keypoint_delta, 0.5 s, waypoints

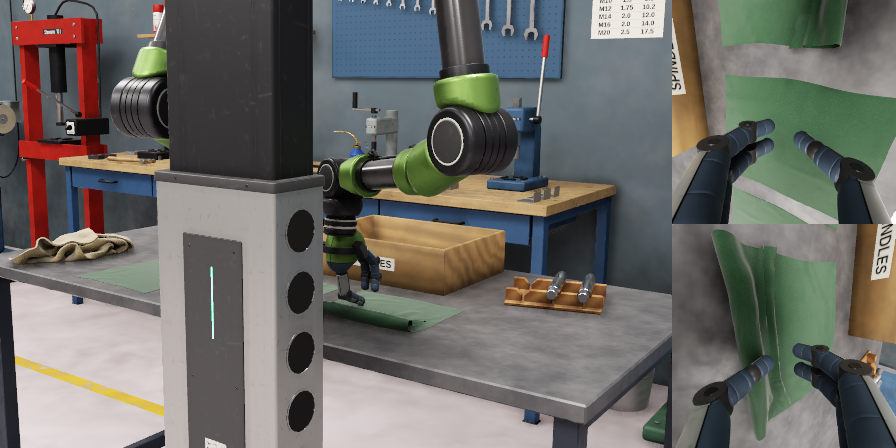R 55 404 1566, 34 82 46, 49 -57 66, 20, tips 0 -20 146, 12 18 146, -12 18 146. L -123 371 1707, 20 94 28, -57 34 -75, 20, tips 0 19 146, 12 -19 147, -12 -18 146. Base. Camera 458, 0 17 99, 100 0 0

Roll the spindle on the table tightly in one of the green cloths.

R509510512498503498502498503t500500500i500500500m500500500 L500500500503498503497502496t500501500i500500499m500500500 B500500500
